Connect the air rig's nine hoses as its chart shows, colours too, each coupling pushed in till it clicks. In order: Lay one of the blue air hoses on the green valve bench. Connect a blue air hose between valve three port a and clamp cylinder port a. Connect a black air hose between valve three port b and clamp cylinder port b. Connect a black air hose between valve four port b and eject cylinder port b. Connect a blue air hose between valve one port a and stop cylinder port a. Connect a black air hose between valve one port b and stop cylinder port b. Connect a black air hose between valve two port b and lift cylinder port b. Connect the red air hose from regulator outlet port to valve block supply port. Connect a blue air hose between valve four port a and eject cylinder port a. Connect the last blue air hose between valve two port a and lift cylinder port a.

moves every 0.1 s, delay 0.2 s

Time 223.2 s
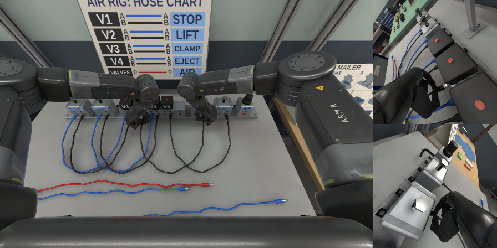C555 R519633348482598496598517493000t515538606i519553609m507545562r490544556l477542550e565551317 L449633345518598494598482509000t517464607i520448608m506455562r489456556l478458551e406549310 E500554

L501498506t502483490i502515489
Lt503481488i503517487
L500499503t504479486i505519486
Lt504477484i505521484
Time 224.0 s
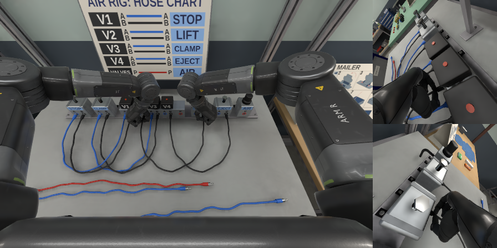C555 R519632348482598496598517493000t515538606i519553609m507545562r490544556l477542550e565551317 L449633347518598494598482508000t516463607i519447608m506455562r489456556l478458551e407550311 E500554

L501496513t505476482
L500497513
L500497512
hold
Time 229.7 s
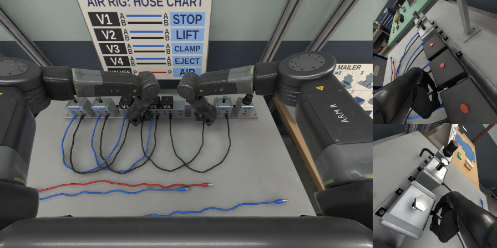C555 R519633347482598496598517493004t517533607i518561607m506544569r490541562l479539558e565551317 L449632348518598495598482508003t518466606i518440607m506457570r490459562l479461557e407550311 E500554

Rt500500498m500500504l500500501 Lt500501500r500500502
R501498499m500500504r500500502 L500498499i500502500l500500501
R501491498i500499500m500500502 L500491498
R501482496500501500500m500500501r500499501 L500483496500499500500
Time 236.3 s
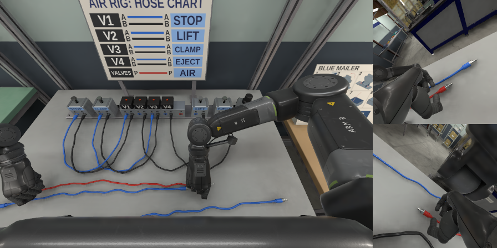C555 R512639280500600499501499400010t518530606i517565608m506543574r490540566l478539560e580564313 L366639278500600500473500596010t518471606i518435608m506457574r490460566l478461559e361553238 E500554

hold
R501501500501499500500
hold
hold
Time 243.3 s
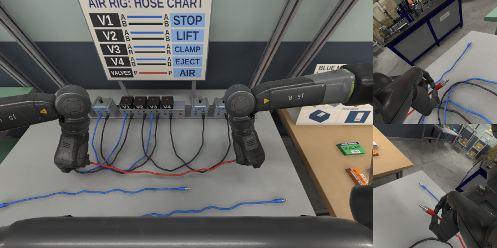C555 R553612299513598514535509407000t518538606i519554607m507545563r490542556l478542551e605540299 L417612298485598514529491595000t518458606i519442608m506455562r489456556l478458551e373545281 E500554

R530497526504486498500e512494488 L553497528504517501500t502484489i503517490m500500499r500500499l501500499e552484552
R528498527504485499500e511495489 L553498529504517500500t501488492i502513492r500499498l500500499e553483544
R526500527504484499500 L553500529503517500500t501489494i502511494r500500499e557484540
R524501527503484499500 L552500529503518500500t501488493i501512493e555487533
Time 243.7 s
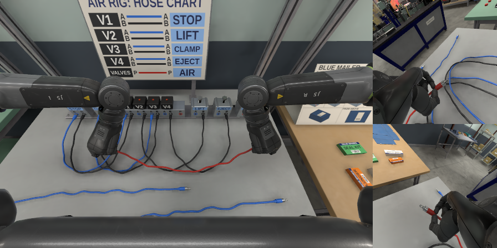C555 R565610309512597521551512415000t518538606i519554607m507545563r490542556l478542551e611538294 L437610309486597521549488586000t518458606i519442608m506455562r489457556l478458550e393539302 E500554

R521502526503483500500 L552501528502520499500t502486491i499514492m500500501l501500501
R518503526502482501500 L551503527502521499500t503484489i501516490
R514504523501480502500 L547505524500521498500t503482487i502518488
R510505521500480502500 L543506522500521498500t504479485i504520486
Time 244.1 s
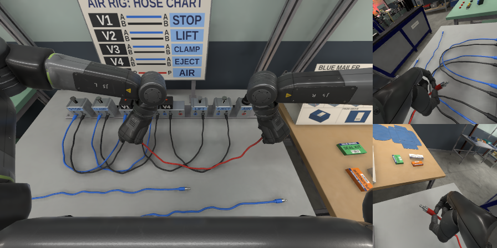C555 R574612321506596527571515431000t518538606i519553607m507545563r490542556l478542551e614538290 L460611322493596527572486568000t517458606i518442608m506455562r490457555l478458550e414537313 E500554

R505506518500479502500 L538507519498522498500t505478483i505522484
R499507515499479502500 L533508516497522499500
R494509513497479502500t503521486i505480486r500501500 L528509513496521499500
R490511511495480502500 L523511511495521499500t504480485i504520486
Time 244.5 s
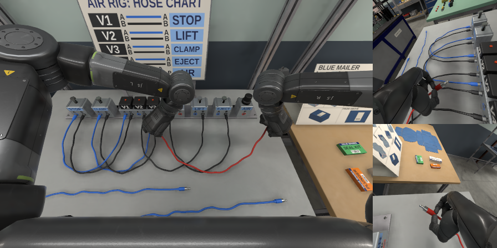C555 R577614328497596527585517450000t518538606i519553607m507545563r490542556l478542551e616539288 L475614329501597525586486549000t517458606i519442608m506455562r490457555l478458550e428539317 E500554

R488513510494480502500t502516490i504484490m500501499r500501499l500501499 L521514511494520499500t504482487i504518488
R487516511493480502500t501512493i502488493m500501498e492503510 L519516512493520499500t503485490i503515491m500500499
R488520514492481502500t501511494i502489494m500501499e487504514 L519520514491519499500t502489494i502511494
R488524517491482502500 L518524516490518499500t503488493i503512493
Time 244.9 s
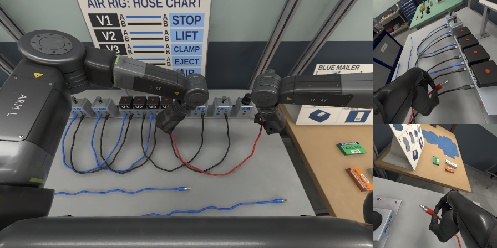C555 R573619332488598518595517473000t518537606i519553608m507545562r490543556l478542551e613540291 L485619333508598517596488525000t517458606i518442608m506455562r490457555l478458550e437543319 E500554

R489526517490485501500t501514492i502486492m500500501 L515527518489515500500
R490524517491489501500t502517490i503484489l500499501 L511524517490511500500t502487491i501513491m500500501
R493518512493494500500t502519488i503482487 L506518512493506500500t502484489i495513492
R496509506t503521486i505481486 L502509505497503499500t504482487i496515490
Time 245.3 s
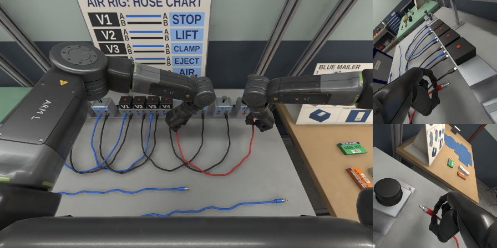C555 R569629339483599500598517494000t518537607i519553608m507546562r490543555l478542550e607543297 L492629340510599498599490503000t516458607i525444608m506455562r490457555l478458550e445550319 E500554

Rt502517489i504484489l501500500 L499501501t507480485i503519487
Rt501513493i502488493m500500499l501501499 Lt506484489i502516490
Rt501512493i502489493 Lt505488492i501512493m500500499
Rm500499500 Lt505489493i501511494
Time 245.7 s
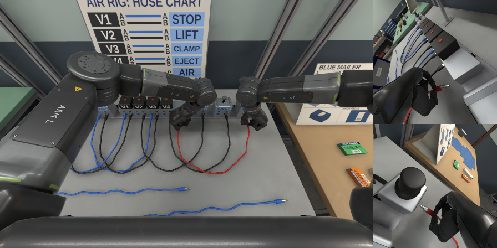C555 R568632340483598496598517496000t518537606i519553608m507546562r490543555l478542551e605545299 L493632341510599495599490501000t514457606i519443608m506455562r490457555l478458550e446552319 E500554

R499499500500500500500m500500501
R499499499 L498500499m500500501
hold
hold
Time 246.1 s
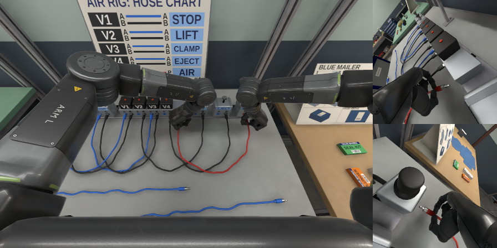C555 R568632340483598497598517496000t518537607i520553608m507545562r490543555l478543550e605545299 L493632341511599495599489501000t514458606i518443608m506455562r490457555l478458550e446552319 E500554

hold
hold
L501504494502496504500
L504510490503493507500
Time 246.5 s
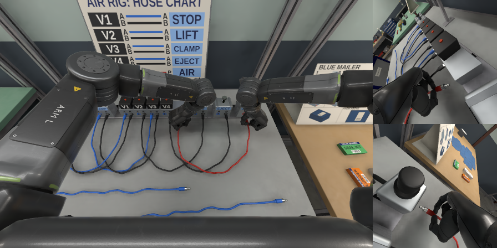C555 R568632340483598497598517496000t518537607i520553608m507545563r490543555l478543550e605545299 L493632341511599496599489501000t514458606i519443608m506455563r490457555l478458550e446552319 E500554

L506516489503492508500e521523497
L504517492502494507500e515529496
L501517495501496504500e508528496
L499515497e505520497
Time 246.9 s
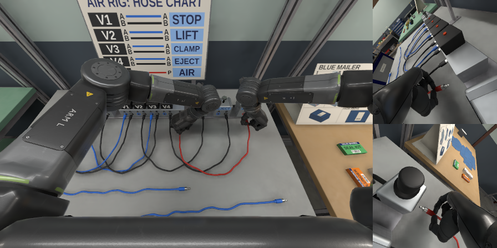C555 R568632340483598497598517496000t518537607i520553608m507545563r490543555l478543550e605545299 L494637338502600499600499510000t514458606i519443608m506455563r490457555l478458550e452559318 E500554

Le501511498
L499503499
hold
hold
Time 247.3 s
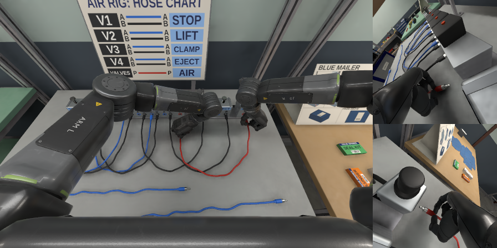C555 R568633340483598497598517496000t518537607i520553608m507545563r490543555l478543550e605545299 L494642338500600500599500511000t514458606i519443608m506455563r490457555l478458550e452564317 E500554

Lt505487492i502512493
Lt505489493i502510494m500500501r500501501l500501501
Lt504498497i500504497m500501505r500500503l500500503
L499500499t502508500i496496499m500501506r500502505l501502504
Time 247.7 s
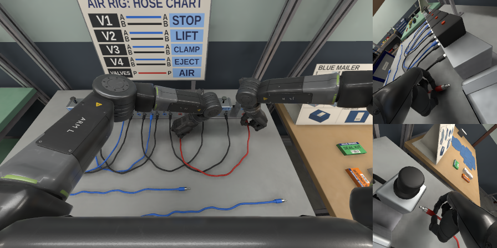C555 R568633340483598497598517496000t518537607i520553608m507545563r490543555l478543550e605545300 L494642338500600500599500511000t515458606i522444608m506455563r490457556l478458551e452564317 E500554

Lt503512501i498492500m500502508r500502505l501502505
Lt502513502i498491501m500501508r500501504
Lt501508501r500500502
Lt500502500r500500502l500500502
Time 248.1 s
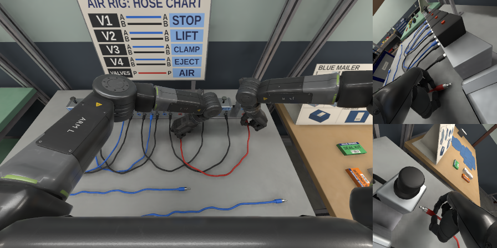C555 R568633340483598497598517496000t518537607i520553608m507545563r490543555l478543550e605545299 L494642338500600500599500511007t517469607i518437607m506457572r490459561l478460556e452565317 E500554

Li499499500r500500502
L499499499500504500500t500499499r500500502
L499500499500510500500r500500502l501500502e497505500
L499500499500512500500
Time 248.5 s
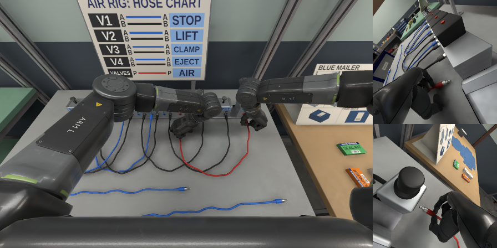C555 R568633340483598497598517496000t518537607i520553608m507545563r490543555l478543550e605545299 L494642338500600500600500510010t518471607i517434608m506457575r490459564l478460558e452564317 E500554

Li500501500r500501501
Lr500501501
hold
hold
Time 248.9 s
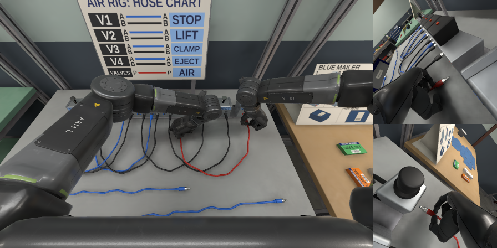C555 R568632340483598497598517496000t518537607i520553608m507545563r490543555l478543550e605545299 L494642338500600500600500499010t518471606i518435607m506457575r490459565l479461559e451565317 E500554

L499500499
Li500501501
L499500500e499504499
L499498502e499506499
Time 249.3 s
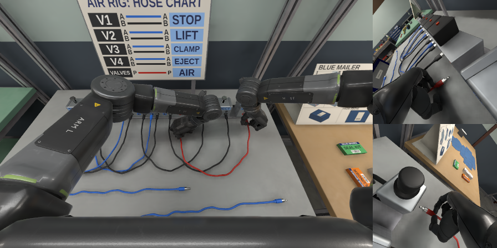C555 R568632340483598497598517496000t518537607i520553608m507545563r490543555l478543550e605545299 L494642338500600500600500499010t518470606i518435607m506457575r490460566l479461559e451565317 E500554

L499498504e498508498
L499499504e499507498
L499501502e499507498
L499501500
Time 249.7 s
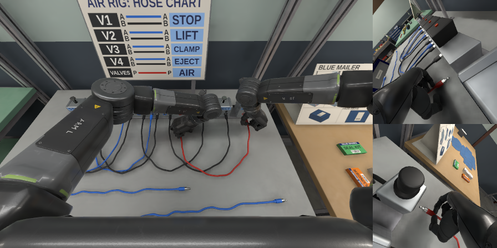C555 R568633340483598497598517496000t518537607i520553608m507545563r490543555l478543550e605545299 L494642339500600499600500499009t518470606i518436608m506457575r490460566l479461559e451568317 E500554

hold
Li499499501
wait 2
L499499500
L499498502i499498501e500503499
L499498503e499506498
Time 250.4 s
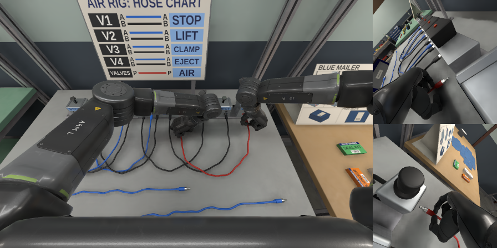C555 R568632340483598497598517496000t518537607i520553608m507545563r490543555l478543550e605545300 L494642340500600500600500499009t518470606i518437608m506457575r490460566l479461559e450569317 E500554

L499500502e499509498
L499501500e499507498
L499501499
hold
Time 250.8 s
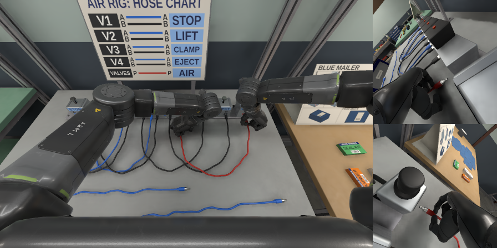C555 R568632340483598497598517496000t518537607i520553608m507545563r490543555l478543550e605545299 L494642341500600500600500499010t518470606i517435608m506457575r490460566l479461559e450571316 E500554

hold
Li500499500
Lt500497500i500503500
Lt500495500i501505500
L499500499
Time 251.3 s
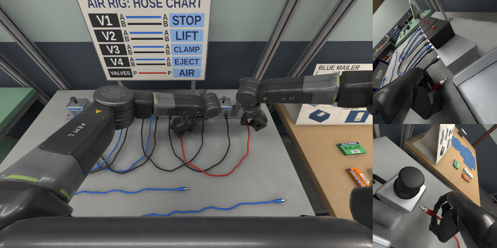C555 R568633340483598497598517496000t518537607i520553608m507545563r490543555l478543550e605545300 L494642341500600500600500499009t518470606i518436607m506457575r490460566l479461559e450572316 E500554

Li501505500
Li500504500
Lt500499500i500504500
Lt500498500i500504500
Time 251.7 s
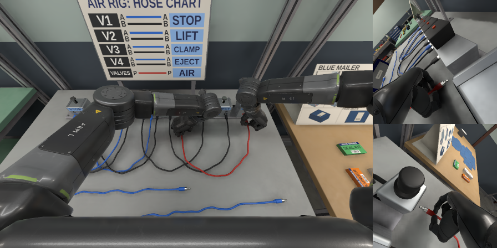C555 R568633340483598497598517496000t518537607i520553608m507545563r490543555l478543550e605545300 L494642341500600500600500499001t518465606i519442607m506457575r490460566l479461559e450572316 E500554

Lt500497500i501504501
Lt500499500i500499501
Lt501491495i502508495m500500498r500500499l500500499
Lt502482489i503516489m500500497r500500497l500500497
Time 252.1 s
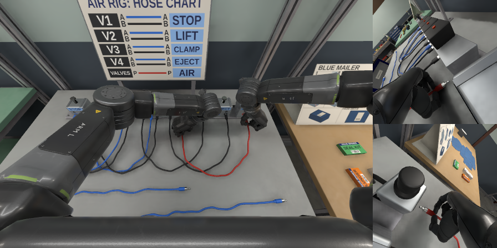C555 R568633340483598497598517496000t518537607i520553608m507545563r490543555l478543550e605545300 L494642341500600500600500499000t518464607i519444608m507457575r490460566l479461559e450572316 E500554

Lt503477484i504521484m500500497
L499498499i504520486m500500497r500500497
L499492499m500500497r500500497l501499498
L499484499t503479486m500500497l501499498
